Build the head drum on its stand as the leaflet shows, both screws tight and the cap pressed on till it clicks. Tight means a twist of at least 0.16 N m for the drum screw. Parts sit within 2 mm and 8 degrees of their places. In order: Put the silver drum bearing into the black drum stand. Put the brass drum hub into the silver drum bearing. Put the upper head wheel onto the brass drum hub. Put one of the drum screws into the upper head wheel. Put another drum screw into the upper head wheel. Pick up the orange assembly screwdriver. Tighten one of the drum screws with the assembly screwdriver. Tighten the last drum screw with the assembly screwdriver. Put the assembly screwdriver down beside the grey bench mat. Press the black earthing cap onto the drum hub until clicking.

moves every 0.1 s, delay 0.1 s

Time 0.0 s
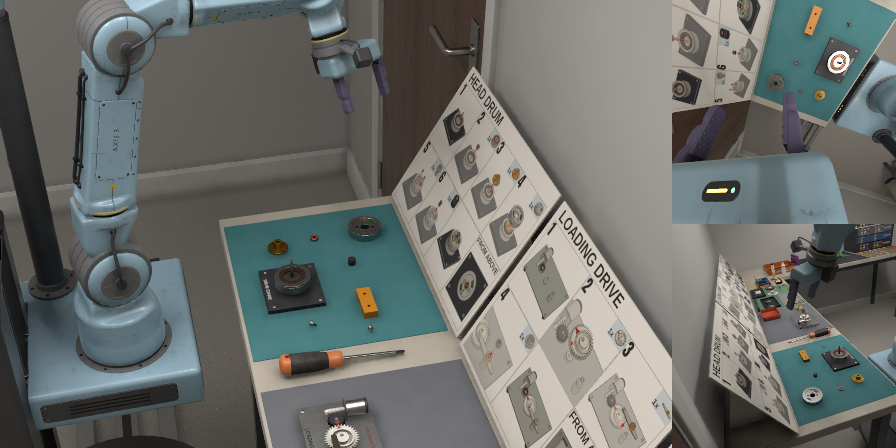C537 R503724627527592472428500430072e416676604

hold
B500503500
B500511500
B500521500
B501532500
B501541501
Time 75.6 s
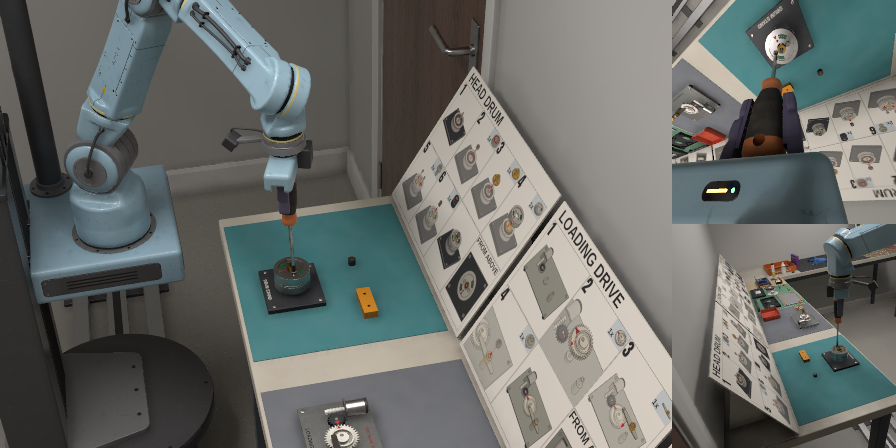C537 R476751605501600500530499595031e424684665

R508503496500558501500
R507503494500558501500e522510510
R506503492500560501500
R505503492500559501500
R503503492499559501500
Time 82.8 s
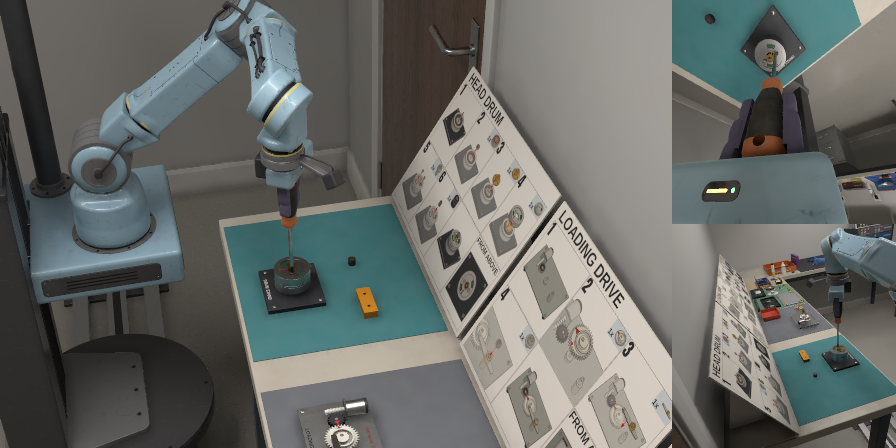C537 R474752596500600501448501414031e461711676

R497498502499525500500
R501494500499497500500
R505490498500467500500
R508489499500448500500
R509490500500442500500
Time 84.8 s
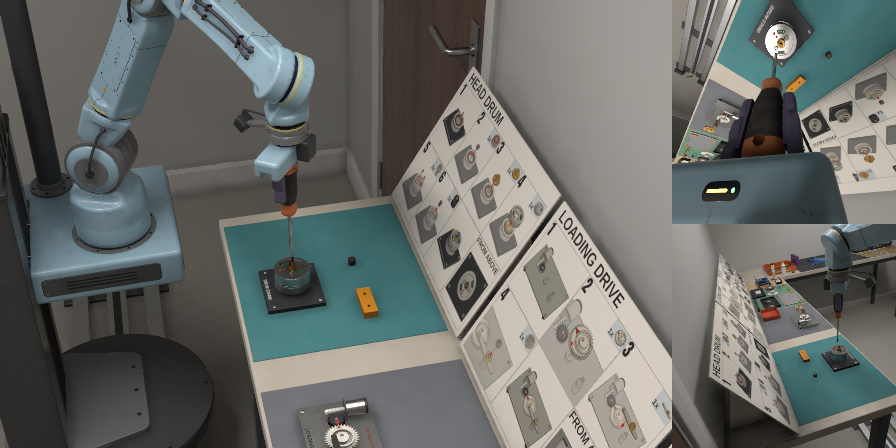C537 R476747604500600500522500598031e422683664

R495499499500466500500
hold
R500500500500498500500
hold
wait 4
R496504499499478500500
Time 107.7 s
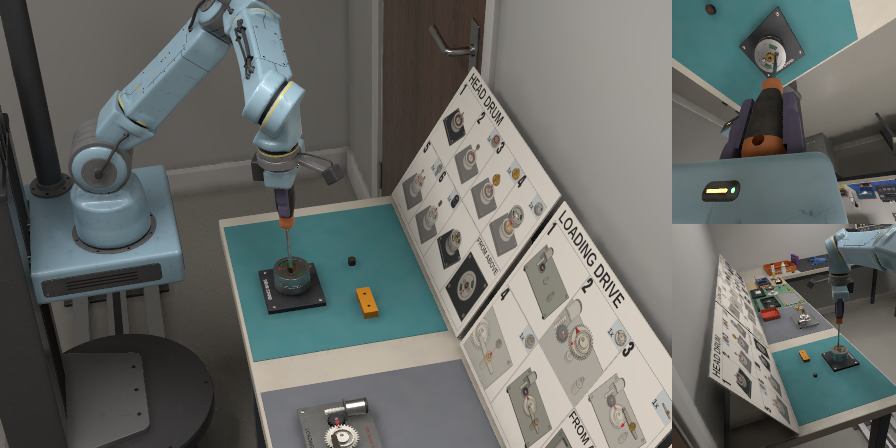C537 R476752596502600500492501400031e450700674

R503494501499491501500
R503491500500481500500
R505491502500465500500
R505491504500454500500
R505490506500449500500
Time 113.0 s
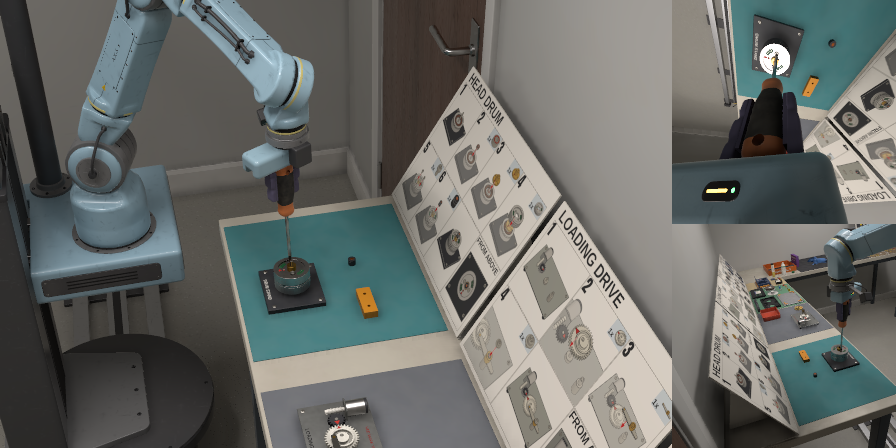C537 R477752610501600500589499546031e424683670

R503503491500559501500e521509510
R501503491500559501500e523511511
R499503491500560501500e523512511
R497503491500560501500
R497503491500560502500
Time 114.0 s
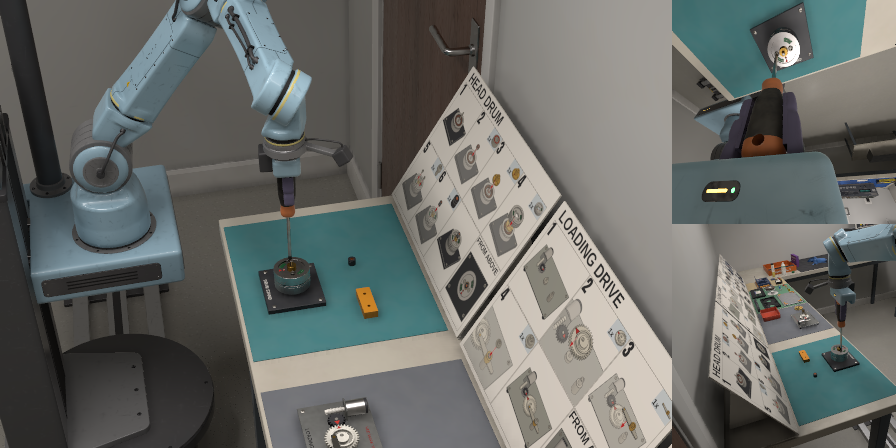C537 R475752603501600500490501400031e446696680

R502491500500481501500
R507490502500455501500
R507490506499443500500e476483489
R506491506500442500500e477485490
R504494507500442500500e478486489
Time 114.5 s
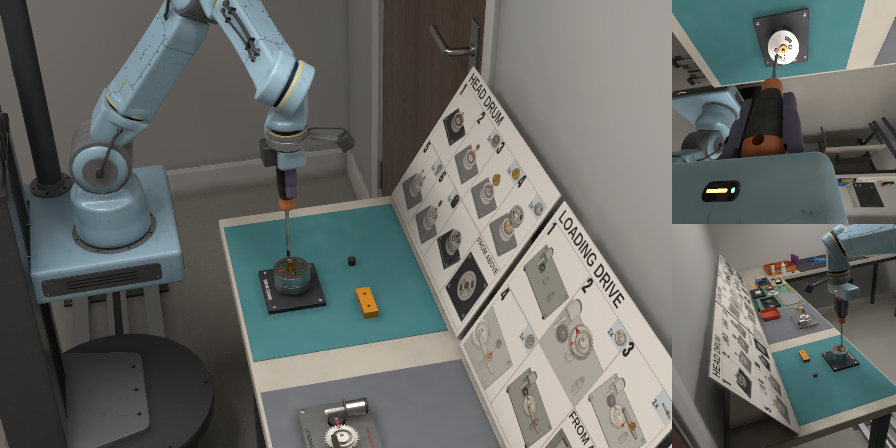C537 R477748604500600500539500408031e439691676

R503497508500441500500e478488490
R501499509500441500500e480490492
R499499508500441500500
R498500508500442500500
R496500507500444500500
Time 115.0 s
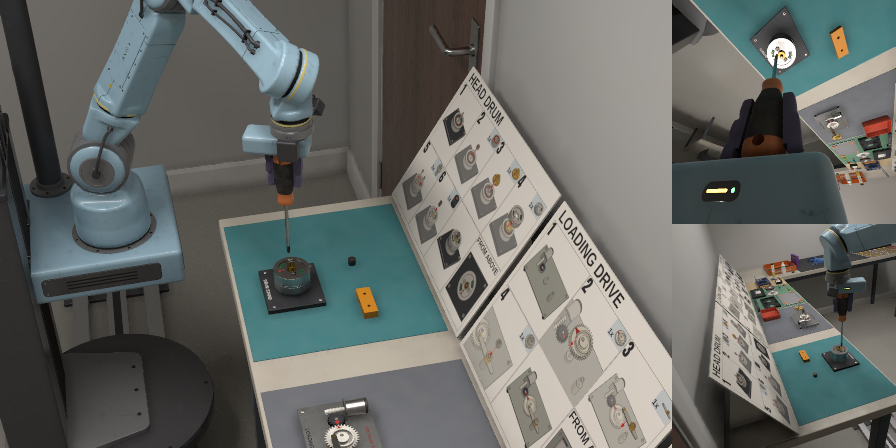C537 R478746608500600500600500504031e425684670

R495500505500445500500
R493499505499446500500
R493500504499447500500
R493500502500448500500
R493500499500449500500
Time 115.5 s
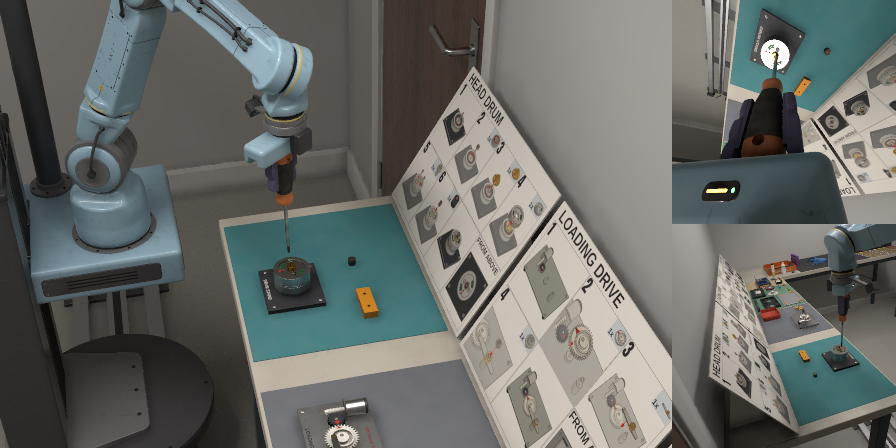C537 R475746611500600500556500583031e418681668

R493499499500450500500
R494499497500451500500
R495500496500451500500
R493500495500451499500
R495499496500462499500
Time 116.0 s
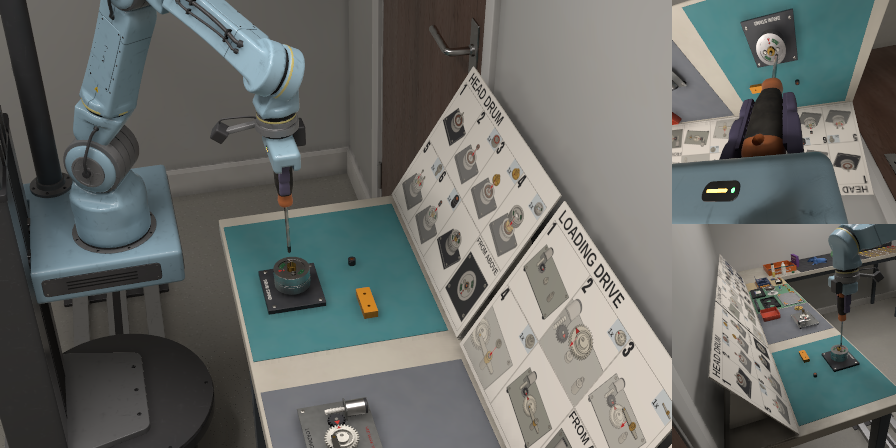C537 R471746610500600500458500591031e413680665

R499500499499481500500
R501500501
hold
hold
hold
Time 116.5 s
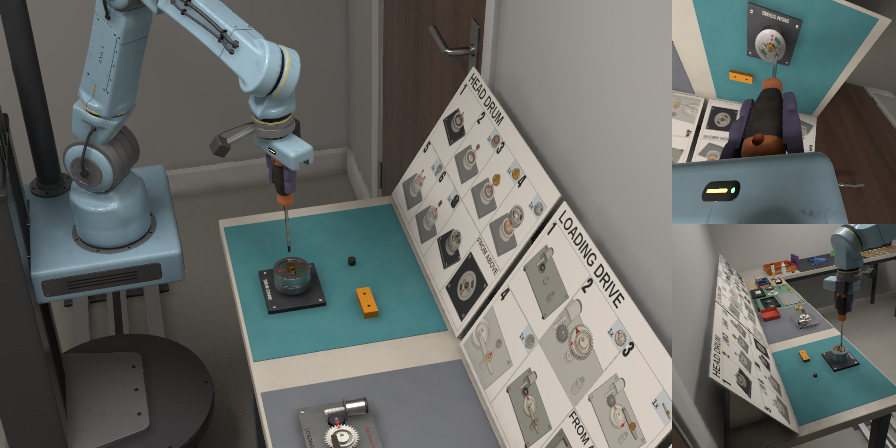C537 R470746609500600499436500577031e412679664

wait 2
R498504497500478500500
R498508494500457500500
R499510493500450500500
R500509493500450500500
R501508494500458500500
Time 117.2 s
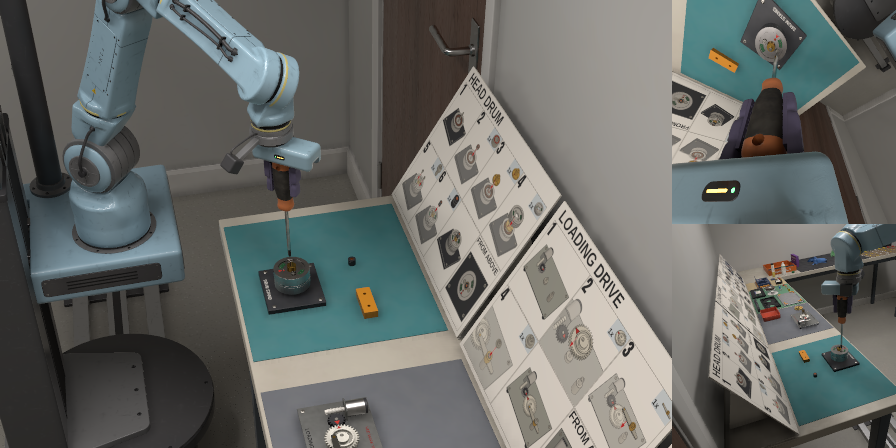C537 R470750607500600500404500528031e412680661

R500507497500477499500
R499506501500501499500
R499503503501526500500
R500502506501543501500
R501502507501549501500
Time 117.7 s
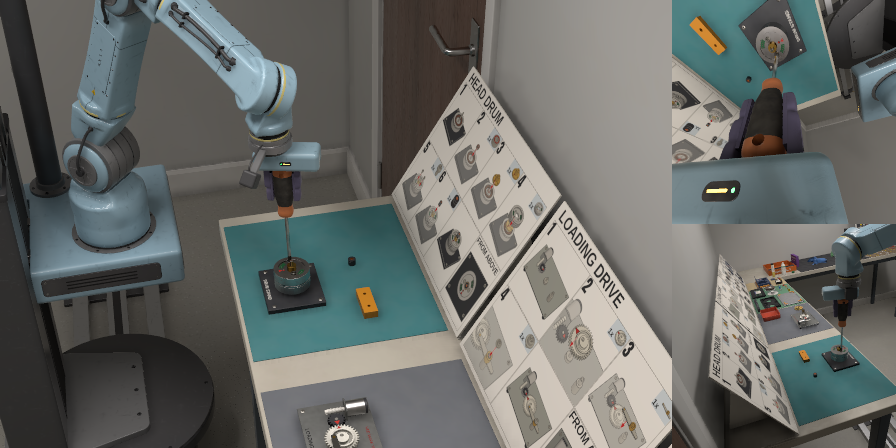C537 R470752607500600500403500524031e413680661

R501503508500550500500
R502503507501550500500e506500510
R505502506501550501500e508501509
R506502505501551501500
R506503505500552500500
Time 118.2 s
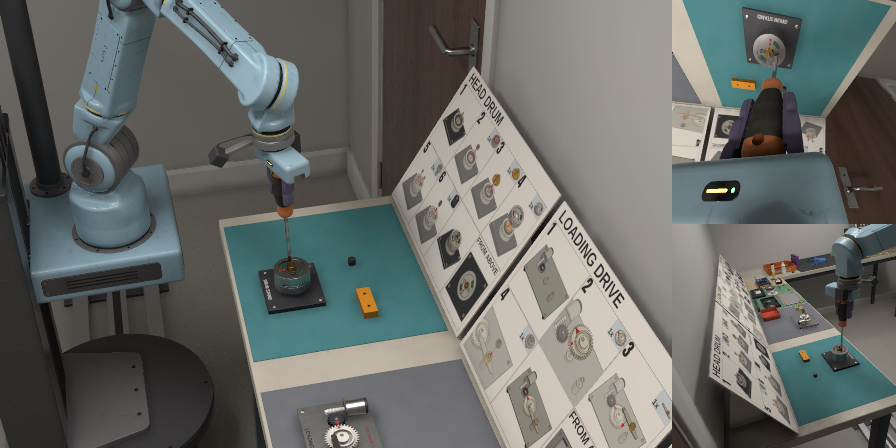C537 R471752610500600500460500592031e415680666

R507503504500552500500
R508503501501552501500
R509503500501553501500
R508503499500554500500
R507503498500554500500
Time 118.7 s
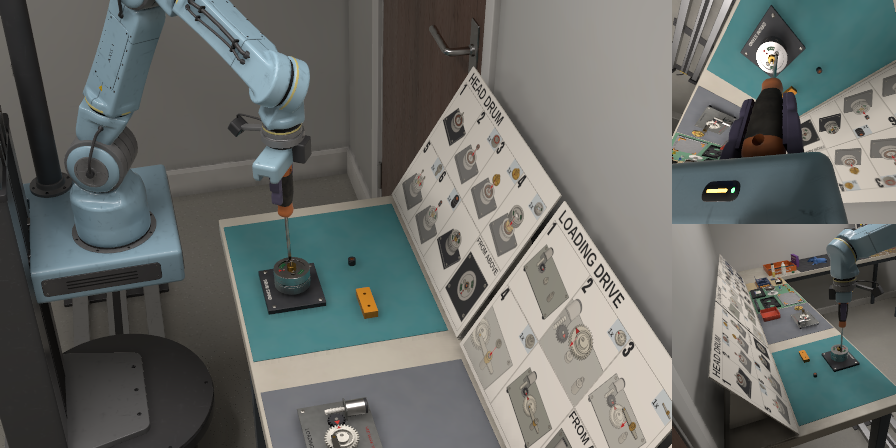C537 R475752611500600500553500585031e420682668

R506503495501555500500
R506503493501558500500e521509509
R506503493500559501500
R504503492500560501500
R501503491500561500500
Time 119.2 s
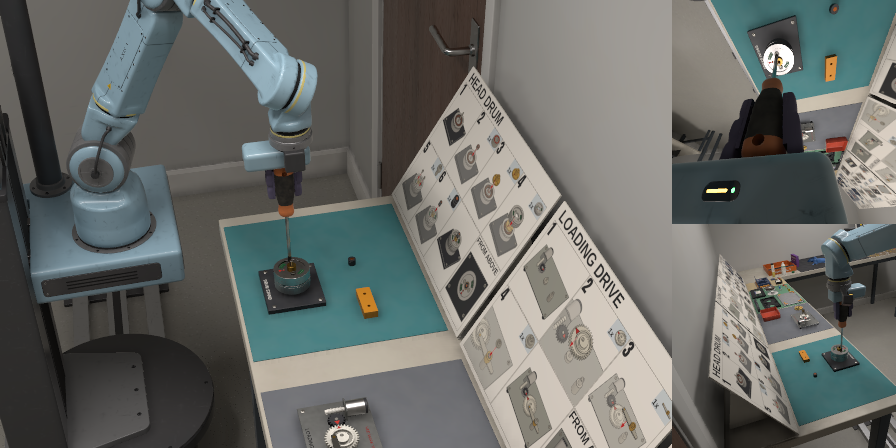C537 R478752608500600500600500497031e430686672

R498503491500560500500
R497504491500561501500
R495504492500561501500e527517513
R494504493500560501500
R494504496499561502500
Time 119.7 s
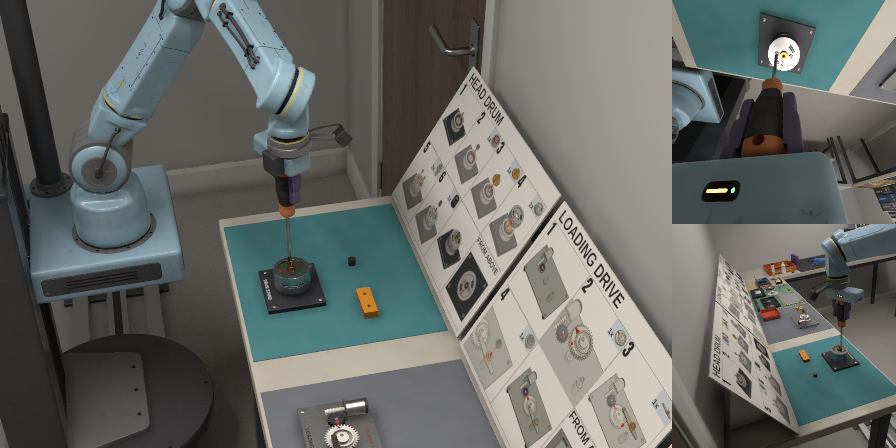C537 R477752604501600501541501409031e442693677

R494502498499551502500
R495498499499529501500
R500494499500500501500
R504490501500470501500
R507490503500449500500
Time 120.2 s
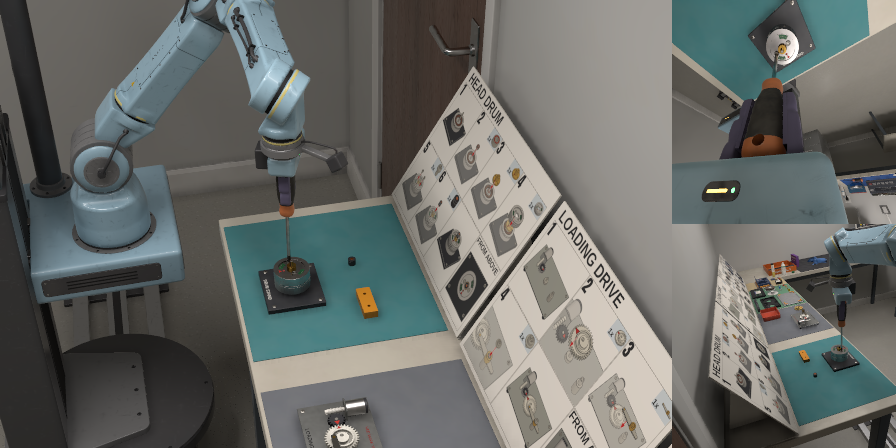C537 R475751603500600500489500401031e447697680

R506490506500442499500
R506492507500441500500
R504495509499442500500
R503498508500441500500
R500499509500441500500e482491493
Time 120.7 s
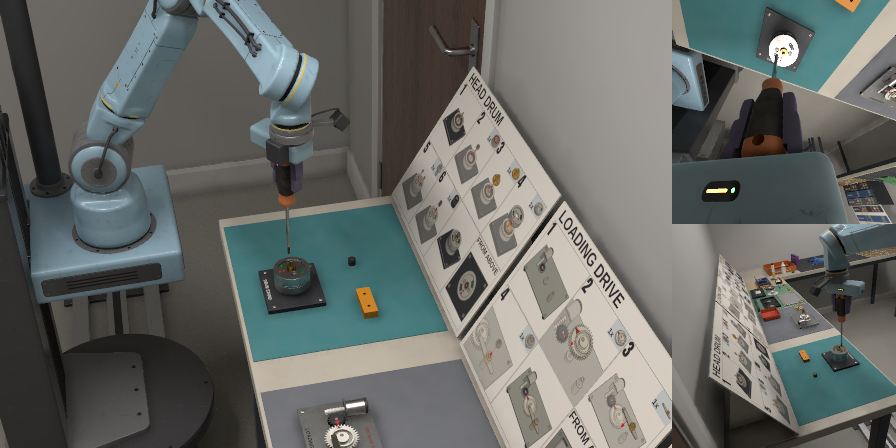C537 R478747606500600500580500440031e433687674

R499500508500442500500
R497500508500443500500
R495500505500444500500
R494499505500445500500
R493499505499446500500
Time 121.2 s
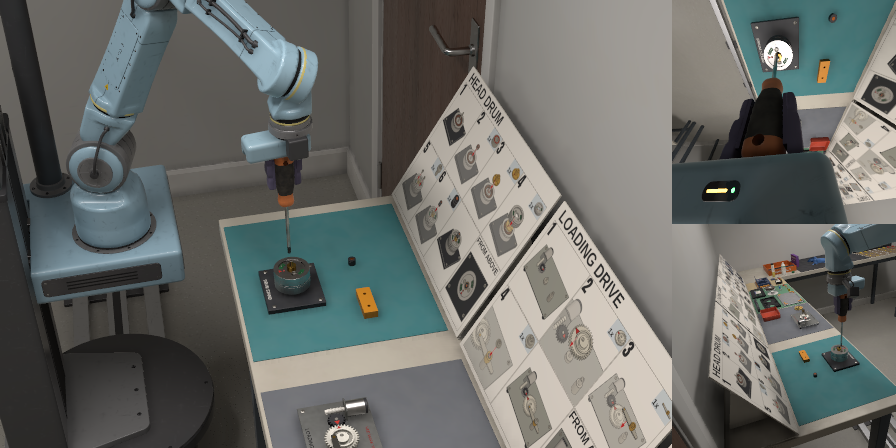C537 R477747610500600500585500552031e421682669

R492500504499447500500
R493500501500449500500
R493500499500449500500
R493500498500449500500
R492499497500449499500
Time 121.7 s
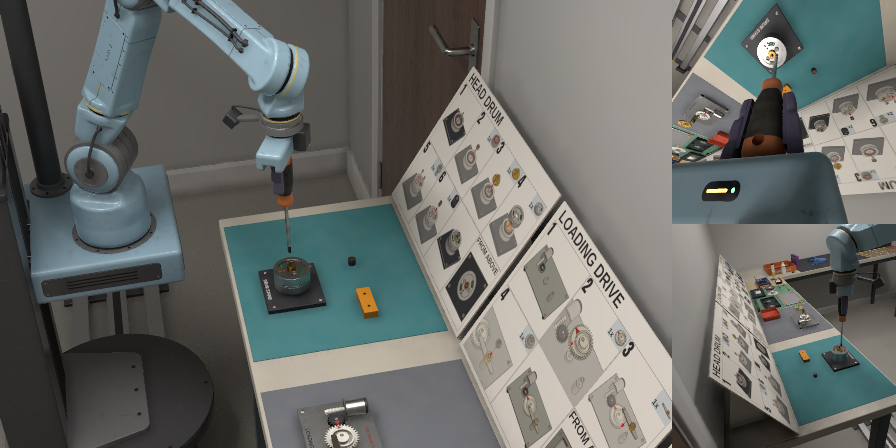C537 R473747611500600500503500600031e415680666

R495499495500450500500
R495499496499454500500
R498500498499471500500
hold
hold
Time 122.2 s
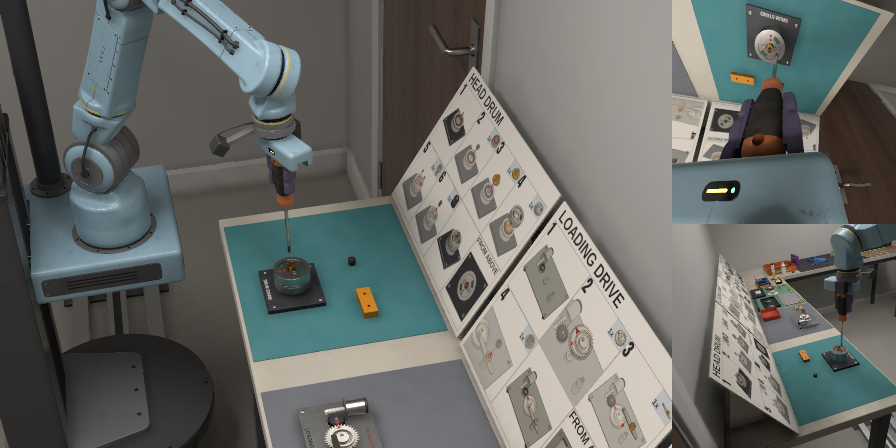C537 R470746610500600500436500577031e412679665

R500500499501500500500
hold
R500500500500500500500
hold
R500500500
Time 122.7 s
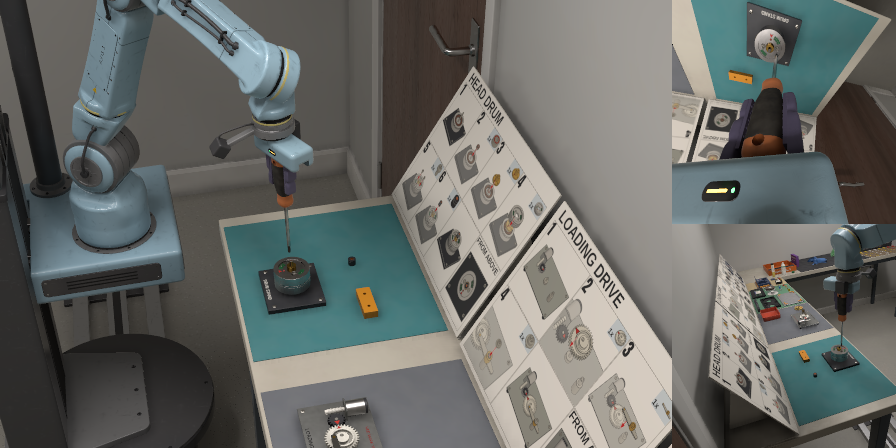C537 R470746609500600500436500577031e412680664

hold
hold
hold
R499504497500479500500
R498508493500459500500
R498509492500452500500
